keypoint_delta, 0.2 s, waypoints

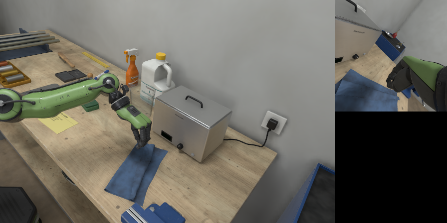R -29 536 588, 13 98 -17, 87 -19 -46, 0, tips 14 42 124, 22 51 126, 4 49 125, -12 51 122. Camera 663, 6 56 83, 99 -11 0

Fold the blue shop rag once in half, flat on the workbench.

R499476545496500503498501507t500503499i499498499m500500500r500500500
